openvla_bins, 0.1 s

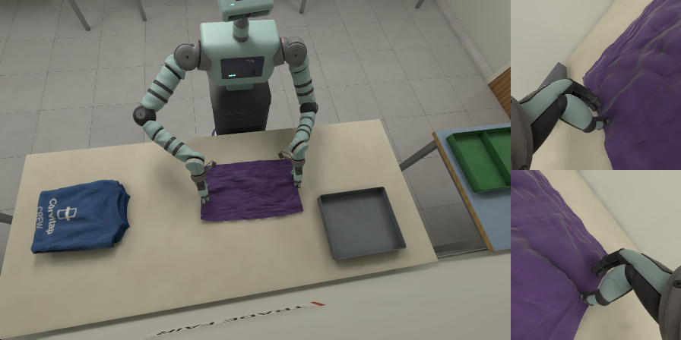R -236 123 1217, -5 41 91, 20 90 -40, 39, tips 12 14 104, 18 66 106, 3 66 105. L 194 59 1278, -6 41 91, -21 -89 39, 20, tips 13 -22 104, 18 -53 105, 3 -56 105. Base. Camera 1202, 6 -40 -92

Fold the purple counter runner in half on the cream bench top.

127 124 128 129 129 131 143 129 127 128 128 129 128 128 128 128 128 128 125 128 129 130 91 128 128 128 128 127 128 128 128 128 128 128 128
